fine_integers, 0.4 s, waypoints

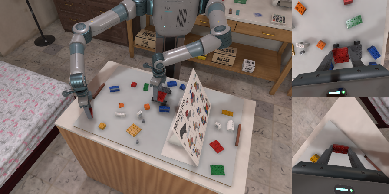R 681 -538 894, 0 0 -100, -98 -21 0, 62. L 569 -127 923, 0 0 -100, -92 40 -1, 62. Base. Camera 1431 -173 1876, -66 -2 -75, -1 100 -2
68119,-53763,89429,-24435,19716,-8,6236,56882,-12687,92257,-17253,26234,-100,6237,0,0,0

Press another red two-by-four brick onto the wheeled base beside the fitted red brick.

68229,-53829,94888,-24437,19732,12,5242,56750,-12648,90685,-17263,26249,-44,5237,-3,-10,-6
